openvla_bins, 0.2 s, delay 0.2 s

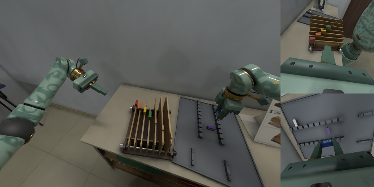R 390 99 480, 10 74 67, -33 66 -68, 33. L -174 -6 471, 82 55 13, -31 63 -71, 0. Base. Head 0 42. Camera 1320, 0 -74 -67

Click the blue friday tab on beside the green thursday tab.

89 121 114 129 130 117 54 128 128 128 128 128 128 0 128 128 128 128 128
